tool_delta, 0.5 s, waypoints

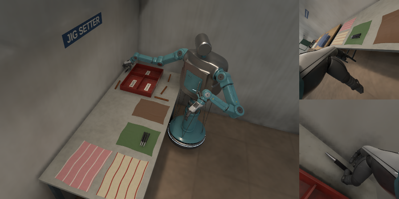R -187 1269 1968, -2 100 1, -93 -2 36, 13, tips 17 27 106, 17 67 107, 6 43 74. L 409 1129 1109, 0 100 0, 79 0 61, 96, tips 15 12 123, 21 -106 124, 4 -106 125. Base. Camera 1292, 4 66 75, 100 -6 0

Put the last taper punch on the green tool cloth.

R501502531502500500501t500500500i500500500m500500500 L500500500
